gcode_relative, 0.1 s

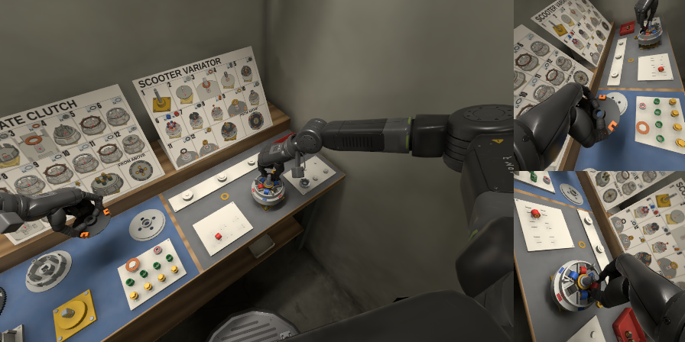R 505 -181 89, 9 -6 -99, 51 86 0, 3, tips 16 34 124, 16 58 125, 7 45 63, -10 42 56, -22 42 51. L 423 300 157, -13 -18 -97, -82 57 0, 11, tips 16 -29 107, 17 -65 108, 6 -46 62, -10 -43 56, -22 -42 51. Base. Head -15 50. Camera 67 -19 665, 62 -17 -77, -26 -97 0

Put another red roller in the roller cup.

T1 G91 G1 X0.2 Y0.1 Z-2.9 A0.0 B0.0 C0.0 S0.0
T2 G91 G1 X0.0 Y0.0 Z0.0 A0.0 B0.0 C0.0 S0.0
